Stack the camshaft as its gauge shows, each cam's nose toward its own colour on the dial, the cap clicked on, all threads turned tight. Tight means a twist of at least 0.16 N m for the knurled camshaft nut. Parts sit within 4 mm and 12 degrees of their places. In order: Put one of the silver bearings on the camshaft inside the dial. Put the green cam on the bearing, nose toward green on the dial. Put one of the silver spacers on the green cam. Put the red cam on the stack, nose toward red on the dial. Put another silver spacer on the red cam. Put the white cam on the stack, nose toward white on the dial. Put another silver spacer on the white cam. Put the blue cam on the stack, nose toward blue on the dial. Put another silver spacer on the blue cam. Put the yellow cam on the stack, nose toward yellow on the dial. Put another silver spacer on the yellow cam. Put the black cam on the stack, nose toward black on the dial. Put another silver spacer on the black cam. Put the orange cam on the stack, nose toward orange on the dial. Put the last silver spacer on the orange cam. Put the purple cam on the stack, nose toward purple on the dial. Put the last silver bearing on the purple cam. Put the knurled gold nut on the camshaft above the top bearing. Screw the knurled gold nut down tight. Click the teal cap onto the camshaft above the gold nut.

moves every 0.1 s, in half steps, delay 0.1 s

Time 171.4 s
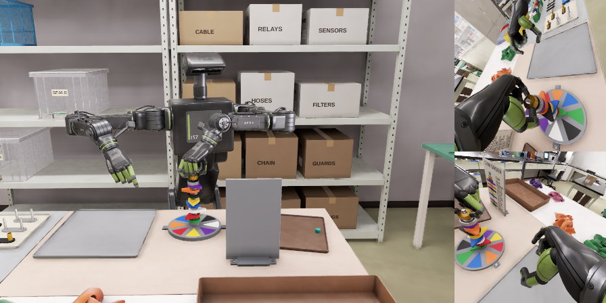C515 R419610551535592515541499409040t515509615i515585616m506544574r490540566l479539560e345574626 L470612562500600500590500543015t518474606i517432607m506456567r490460560l479461554e555572611

L499498502499594502500
L501498503499602502500m500500497l500499498
L500500504500604500500t500493498i501507498m500500499l500500499e398492475
Re501500498 L500500504500582500500t500498499i500502499m500500501l500500501e407474484
L500498504500550500500t500501500i500499500r500500501
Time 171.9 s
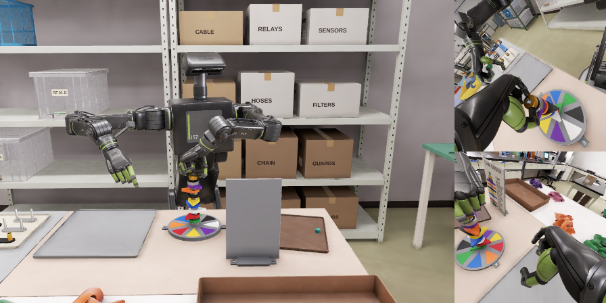C515 R419610551535592515541499409040t515509615i515585616m506544574r490540566l479539560e345573626 L470612563499600501593501464015t518474606i517432607m506456564r490459557l479460552e539575606

L501498503498508499500t500503501i500497500
L503498504498468499500
L504500502498426499500t499502500e583498514
L506500501500402500500t499501499
L505498503500400500500m500500501r500501501
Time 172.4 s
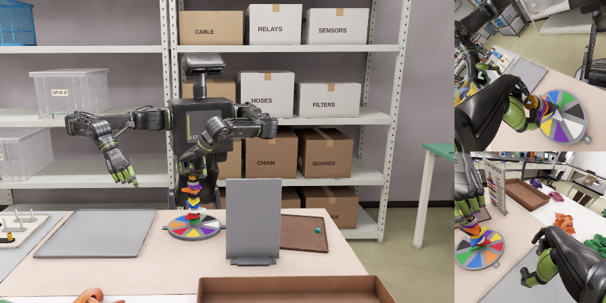C515 R419610551535592515541499409040t515509615i515585616m506544574r490540566l479539560e345573626 L469612562500600501595501470019t518478607i517429608m506456566r491459558l478460553e541573606

L503496504500406500500m500500505r500502503l500500502e561456525
L501496503497414501500
L501498503499420502500r500500502
L503498504499422502500m500500503r500500502l500500502
L503498504500422500500i500499500m500500503r500500502e489460503
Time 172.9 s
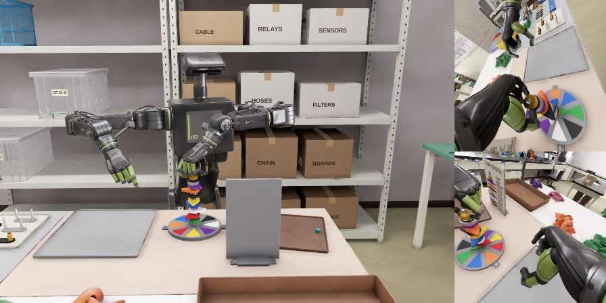C515 R419610551535592515541499409040t515509615i515585616m506544574r490540566l479539560e345574626 L470612562500600500582501557020t517478606i517429608m506456570r491460561l478460555e556559613

L503496504500418500500m500500503e480498492
L501496503500414500500r500500502l500500502e468514483
L501498503500404500500m500500501
L501496503500398500500t500495500i500505500r499499503l501501503
L501496503498416499500
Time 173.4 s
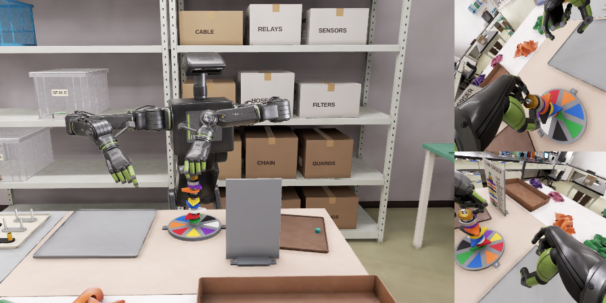C515 R419610551535592515541499409040t515509615i515585616m506544574r490540566l479539560e345573626 L470612563500600500525500597020t517478606i517428608m506457574r491461564l478460558e550558611

L501498503498446499500i500505500
L504498502500488500500t500501500i500501500
L504498502500528500500t501497499i501504498m500500499r500500498l500500498e524500506
L504500502502568501500t501493497i502508496m500500497r500500497
L501500503501596498500t500491497i501508496l501500497
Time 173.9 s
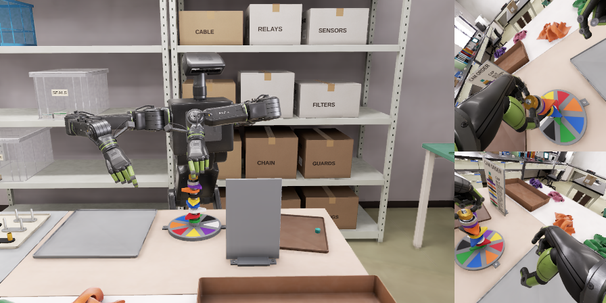C515 R419610551535592515541499409040t515509615i515585616m506544574r490540566l479539560e345573626 L470612563500600499493501600016t517476606i517432608m506457574r490460566l479461560e543556609

L501498503500600500500t500490497i501509497m500500497r500500497l501499497e559516517
L501498503499592502500m500500497r500500497
L501498503499586502500t500491497m500500497l500500498
L501498503499586502500m500500497r500500497l500500498
L500498500502584501500
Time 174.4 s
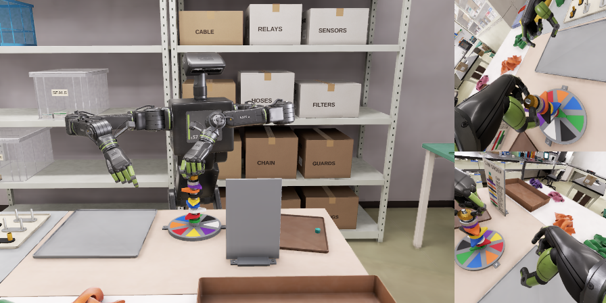C515 R419610551535592515541499409040t515509615i515585616m506544574r490540566l479539560e345574626 L470612562500600499570500571015t518474606i517432608m506457569r490460561l479460555e556562612

L499498502500584500500i502510496m500500497r500499497l500499498e476538485
L501498503499586502500
L501500503499588502500m500500497r500499498l500499498
L501500503500596500500
Re501502498 L500500504498602499500t500494498i501507498e396496475
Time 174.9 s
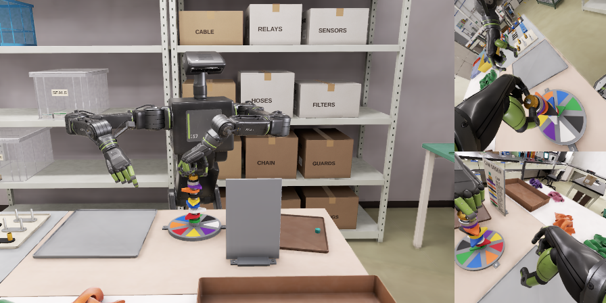C515 R419610551535592515541499409040t515509615i515585616m506544574r490540566l479539560e345573626 L470612562499600501600501501015t518474606i517432608m506456565r490459558l478459553e549573609

L500500504499582502500t500498499i500502499m500500501l500500501e409474485
L500498504499550502500t500501500i500499500r500500501
L503498504498506499500t500504501i500497500
L503498504499466497500i500497500
L504500500499428497500t499502500
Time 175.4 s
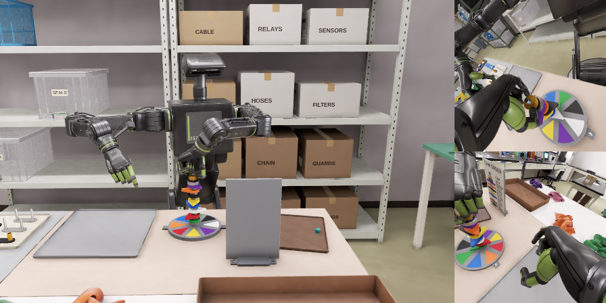C515 R419610551535592515541499409040t515509615i515585616m506544574r490540566l479539560e345574626 L469612563499600501587502451018t518477607i517430608m506456565r490459558l478459553e536571606

L504500500498402499500m500500502r500500501l500501501
L504498502497400501500m500500505r500501504l501502503
L503496504497406501500m500500506l500500503e560452524
L503496504499414502500t499500500m500500506r500500504l500500503
L501496503499420502500m500500504r500499503l500500503e515428519
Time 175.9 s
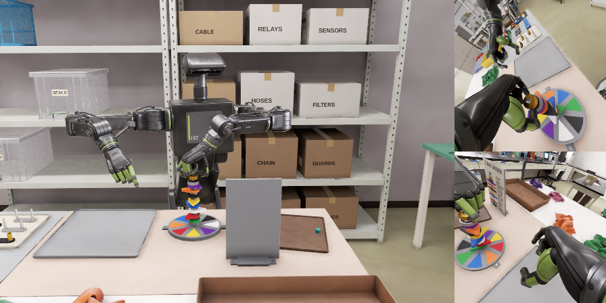C515 R419610551535592515541499409040t515509615i515585616m506544574r490540566l479539560e345573626 L470612562500600500595500531020t517478607i517429608m506457570r490460562l478460556e555562612

L503500504500424500500m500500503r500499503l500500502
L503496504500424500500r500500502
L503496504500424500500r500500502l501500501e475466501
L501498503499422502500e475508487
L501498503499412502500r500500501e458512481
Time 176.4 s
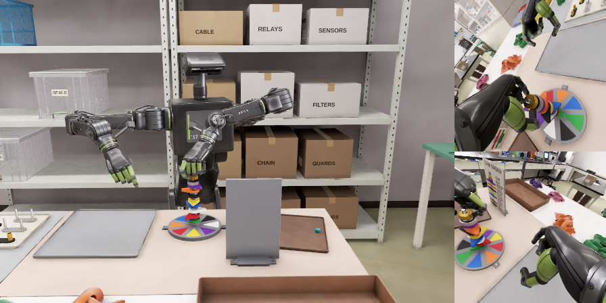C515 R419610551535592515541499409040t515509615i515585616m506544574r490540566l479539560e345573626 L470612562500600499552500585020t517478607i517429608m506457574r490459565l478460558e552551613

L501498503500400500500t500497500i500502500l500501501
L501496503498410499500t501495500i500505500
L501496503498434499500
L503496504500464500500t500498500
L504498502500486500500t500499499i500502499r500500499
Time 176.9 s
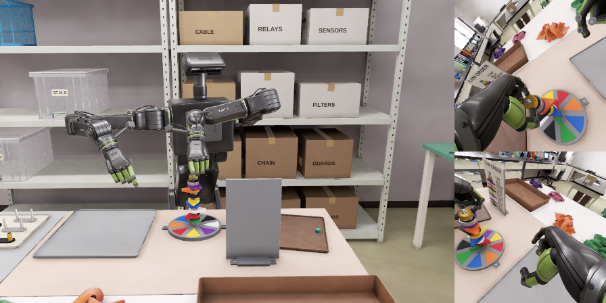C515 R419610551535592515541499409040t515509615i515585616m506544574r490540566l479539560e345573626 L470612563500600499486501599016t517475607i517432608m506457574r490460566l478461560e539549610

L504498502t500495497i501506497m500500497r500500497l501500498
Lt501491496i502509496
Lm500500497r500500497l501499497
L501496503500512500500t501490497i502509497m500500497r500500497l501500497e505496503
L501496503500532500500i501509497m500500497
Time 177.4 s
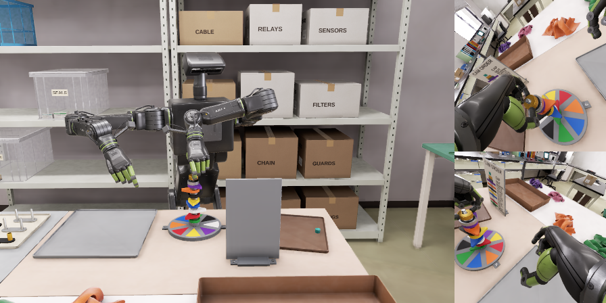C515 R419610551535592515541499409040t515509615i515585616m506544574r490540566l479539560e345573626 L470612563500600499479501598015t517475606i518433607m506457571r490460563l479461557e538549610

L501498503502562501500m500500497r500500497l500500498
L501498503502590501500m500500497r500500497l500500498e571524512
L501498503499596502500e562518514
L501498503499590502500t500491497m500500497r500499497l500499498
L499498502500582500500t500492497m500500497l500499498
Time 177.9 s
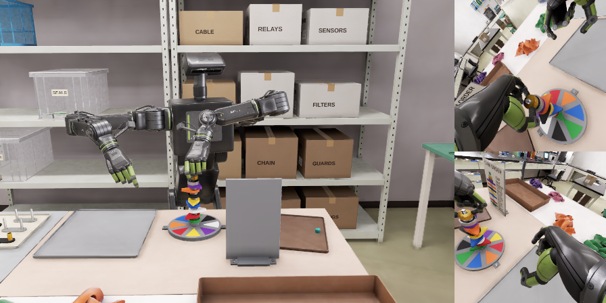C515 R419610551535592515541499409040t515509615i515585616m506544574r490540566l479539560e345574626 L470612562500600499539501592015t518474607i517433608m506457567r491460559l479461554e551552613

L499498502500580500500i502509496r499499498
L501498503499578502500i501508497m500499498r499499499l500499499e508546493
L501498503499578502500l500499499
L501498503500582500500t500493497r500499499e477548484
L500498504500586500500r500499499l500499499
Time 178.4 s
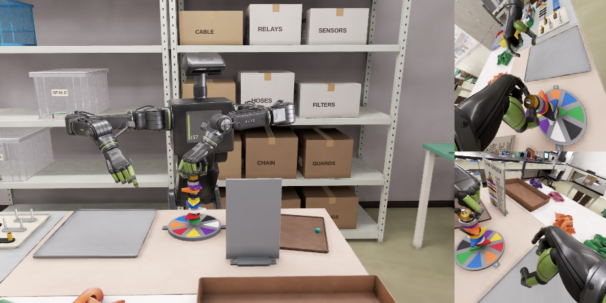C515 R419610551535592515541499409040t515509615i515585616m506544574r490540566l479539560e345574626 L470612562499600500591501542015t518474607i517433608m506456563r490458557l478459552e556564612

L500498504500594500500m500499500
L500498504500604500500
L500498504499596502500t500496499i501504499e396506475
L500498504499572502500t501500500i500501500m500501500
Lt500502500i500498500m500501500e454484494
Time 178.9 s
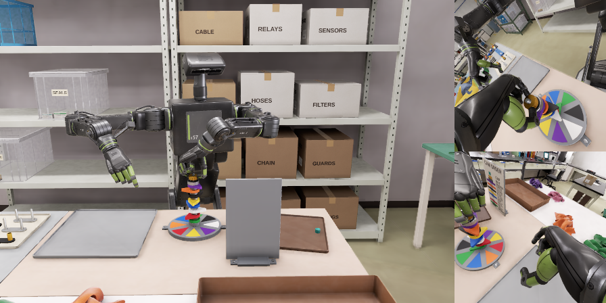C515 R419610551535592515541499409040t515509615i515585616m506544574r490540566l479539560e345573626 L469612563498600502588502453016t518475607i517432608m506455563r490458556l478458551e533572605

L503498504498492499500t499504500i499496500
L505500503497450496500
L506500501499414497500i500498500
L506498501498400499500t500500499m500500502r500501502l500501502
L504496502497402501500t500499500m500500506r500501504l500501503e574462527
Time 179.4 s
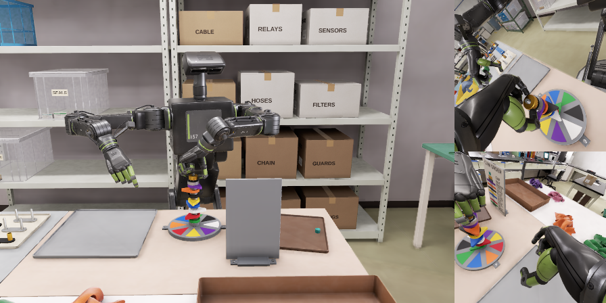C515 R419610551535592515541499409040t515509615i515585616m506544574r490540566l479539560e345573626 L470613562500600501599500487022t517479607i517429608m506456563r490458556l478458551e549569608

L501496503499408502500t500499500r500503505l501503504
L500496504499416502500m500500506r500501506l501502505e523432521
L503498504500424500500m500500505l500500503
L504498502500426500500m500501505r500499503l500500503e485420517
L503498504500426500500r500500502e475438510
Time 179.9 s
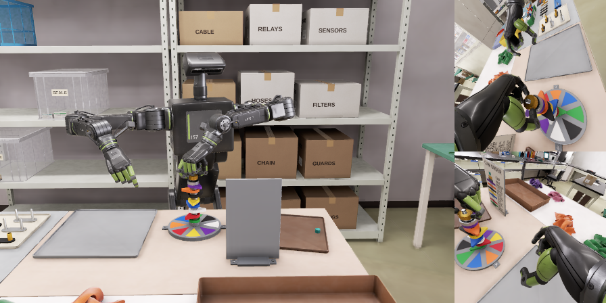C515 R419610551535592515541499409040t515509615i515585616m506544574r490540566l479539560e345573626 L470612562500600499579500561020t517478607i517429608m506456572r490460563l478460557e554551614

L503496504499426502500r500500502l501501503e476478499
L501498503499422502500r500500502l501500502e473510486
L501498503500408500500
L501496503500400500500t500495500i500505500r500500501
L501496503498416499500
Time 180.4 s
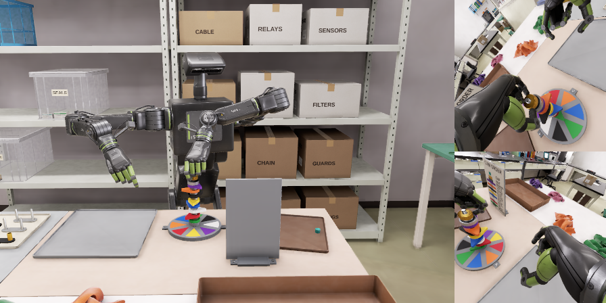C515 R419610551535592515541499409040t515509615i515585616m506544574r490540566l479539560e345573626 L470612563500600499515501599020t517478607i517429608m506457574r490459566l479461560e543547612

L501496503498446499500
L503498504500488500500t500499499i500502499
L504498502502528501500t501496498i501505497m500500498r500500498l500500498
L504498502502568501500t501492496i502509495m500500497r500500497e554512508
L502498501500596500500m500500497l501500497
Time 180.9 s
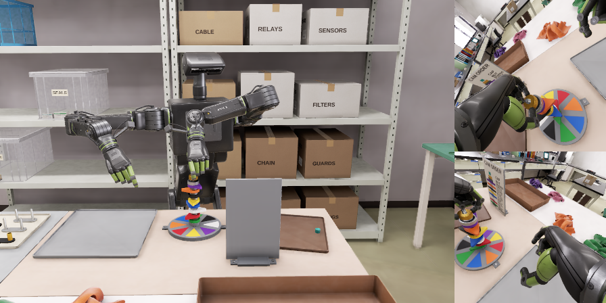C515 R419610551535592515541499409040t515509615i515585616m506544574r490540566l479539560e345573626 L470612563500600500500500600015t517475606i517432608m506457573r490460565l479461559e544547612

L501496503500596500500t500490497i501510497m500500497r500500497e559520512
L501496503499588502500m500500497r500500497l501500497
L499496502499580502500t500491497m500500497
L499498502499578502500i502510496m500500497r500500497l500500498
L501498503501576503500i502509496m500500497l500500498e506550489
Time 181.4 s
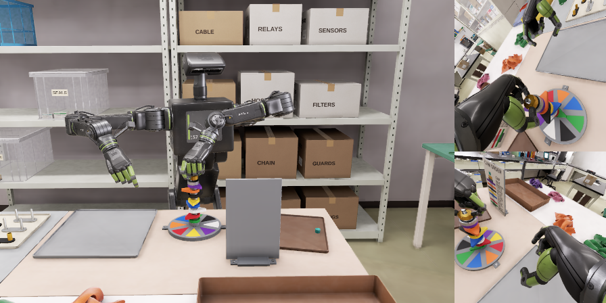C515 R419610551535592515541499409040t515509615i515585616m506544574r490540566l479539560e345574626 L470612562500600499568500574015t517474607i517432608m506457569r490460561l479461555e555554614

L501498503500576500500t500492497m500500497r500499497l500500498
L501498503500582500500t500493497i501508496m500500497l500499498
L500498504500588500500i501508497r500499498l500499498
L500498504500598500500m500499498r499499498e430540475
L500498504499604502500t500494498i501507497
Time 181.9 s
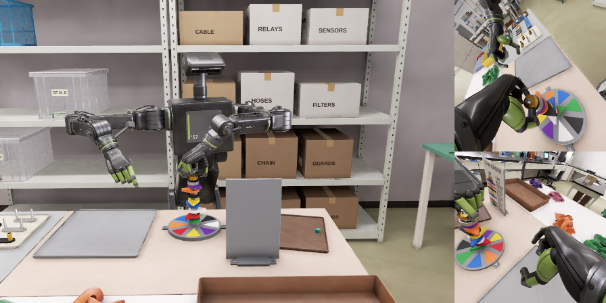C515 R419610551535592515541499409040t515509615i515585616m506544574r490540566l479539560e345573626 L470613562500600501600500499015t517474606i517432608m506457564r490459557l479460552e547570608

L500496504499590502500t500497499i500503499r500499500
L500496504499566502500t500501500i500499500m500501501r501501501l500500501
L500498504498524499500t500503500i500497500
L503498504499482497500t500504501i500497500e515492501
L505498503499442497500t499502500
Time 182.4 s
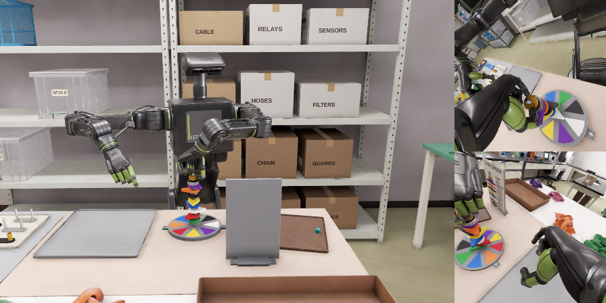C515 R419610551535592515541499409040t515509615i515585616m506544574r490540566l479539560e345573626 L469613563499600502585502448018t518477607i517430608m506457564r491459558l478460552e535572605

L506498501498410499500
L504498500497398501500m500500504r500501502l500500502e591472524
L504498502497404501500m500500506r499499505l500500503e570440530
L503498504499410502500m500500506r499499505l500501503
L503498504499420502500i500500499m500500506r499500504l500500502
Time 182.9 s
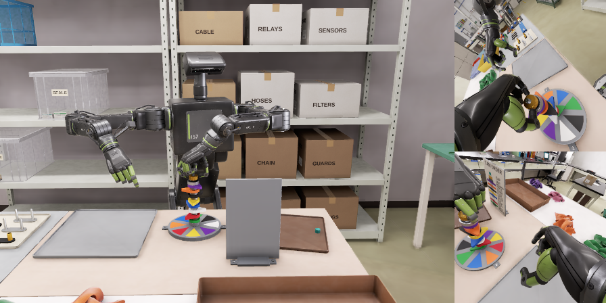C515 R419610551535592515541499409040t515509615i515585616m506544574r490540566l479539560e345574626 L470613562500600500597500525020t517478607i517429608m506457569r490459561l478460555e555561612

L501496503500424500500r500501503l500500502
L503498504500428500500m500499503r500501503e478420516
L503498504500426500500l500500502e472438510
L503498504500426500500e474480498
L501498503499422502500e469506486
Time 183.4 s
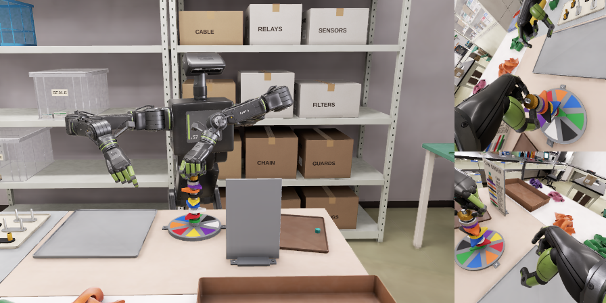C515 R419610551535592515541499409040t515509615i515585616m506544574r490540566l479539560e345573626 L470612562500600499564500577020t517478607i517429607m506456574r490460565l478460557e552546615

L502496501499408502500l501500501
L501496503500400500500t500494499i500505500l501501502
L501496503498418499500
L500496504498450499500
L503498504500492500500t500499499i500501499
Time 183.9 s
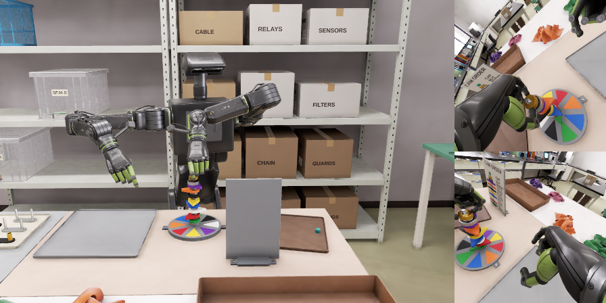C515 R419610551535592515541499409040t515509615i515585616m506544574r490540566l479539560e345573626 L470612563500600499491501600016t516475607i517432608m506456574r490460566l479461560e539544612

L504498502502534501500t502496498i501504498m500500498r500499498l500500498
L504498502502572501500t502493497i502508496m500500497r500500497e562518507
L502498501500596500500t501492498m500500497l501500497
L499496502500596500500t500491497i501509497m500500497r500500497l501499497
L499496502499586502500m500500497r500500497e545534505
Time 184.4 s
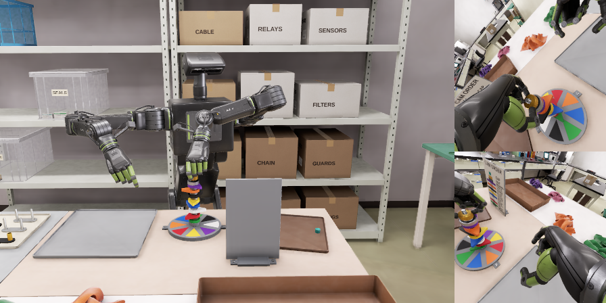C515 R419610551535592515541499409040t515509615i515585616m506544574r490540566l479539560e345573626 L470612562500600499537501593015t518474606i518432607m506456571r490460563l479461557e551550613

L498496504499580502500m500500497r500500497l501500498
L499498502499580502500m500500497r500500497l500500498
L499498502499578502500i502510496m500500497l500500498e509574487
L501498503500580500500m500500497r500499497l500500498
L500498504500584500500
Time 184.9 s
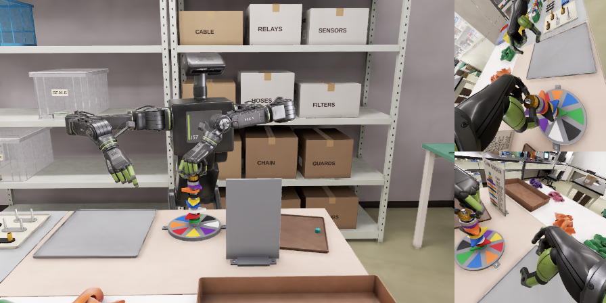C515 R419610551535592515541499409040t515509615i515585616m506544574r490540566l479539560e345574626 L470612562499600500587501550015t517474606i517432608m506456567r490460559l479460554e556561612

L500498504500590500500m500500497l500499498
L500498504500600500500
Re501498498 L500498504500604500500t500493498i501508497m500499499r500499499e397510474
L500498504499588502500t500497499i500503499m500500501l500501500
L500498504497560501500t500501500i500499500r500500501l500501501
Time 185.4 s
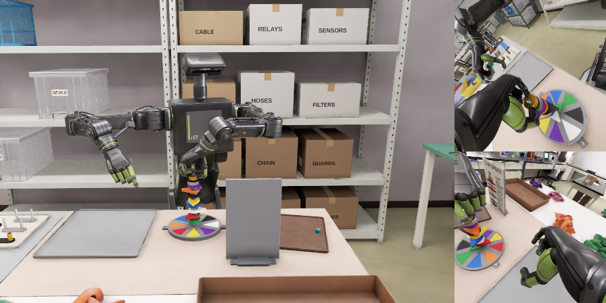C515 R419610551535592515541499409040t515509615i515585616m506544574r490540566l479539560e345574626 L470613562499600502594501467015t517474606i517432608m506456563r490459557l478459552e540573606

L502498505498532499500t500503500i500497500r500501501
Li500497500
Lt499502500
L504498502498500499500
hold
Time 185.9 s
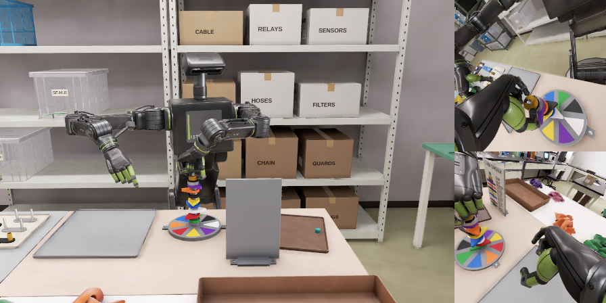C515 R419610551535592515541499409040t515509615i515585616m506544574r490540566l479539560e345573626 L469613563499600502581502442020t517478607i517429608m506456564r491460558l478460553e530572605

L502498501500498500500m500501504r500500502l501500502
L502498501500482500500m500500506r500500504l500500503
L501498503498462499500m500500506r500501504e548498507
L505498503498432499500m500500506r500502503
L505498503500406500500r500500502l500500502e595484520
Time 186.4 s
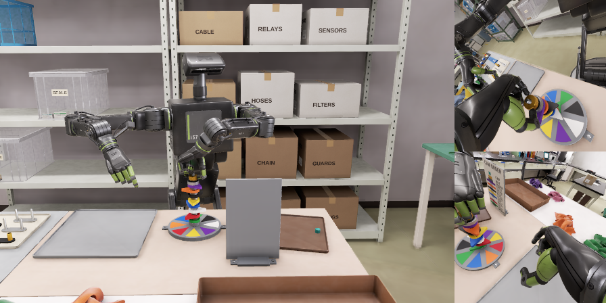C515 R419611551535592515541499409040t515509615i515585616m506544574r490540566l479539560e345574626 L469613563500600501591501459020t517478607i517429608m506456570r491460562l478460555e535572605

L504496502499400502500m500500503r500500502e587462527
L503496504499406502500r499499503l501501504
L502500505499412502500e539434525
L501496503499422502500l500500502
L501496503499426502500l500500501
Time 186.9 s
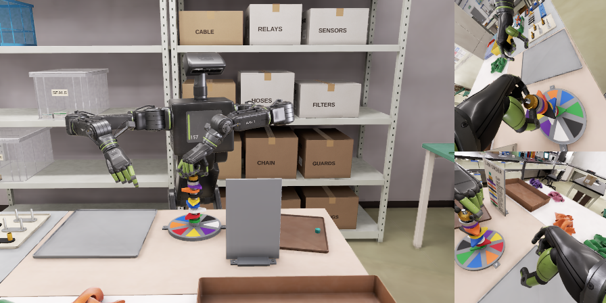C515 R419610551535592515541499409040t515509615i515585616m506544574r490540566l479539560e345574626 L470613562500600499591500542020t517478607i517429608m506456574r490460565l479461559e555561612

L501498503500428500500
L503498504500426500500e471446508
L503498504500424500500e473486495
L501496503499418502500e465508484
L501496503499406502500
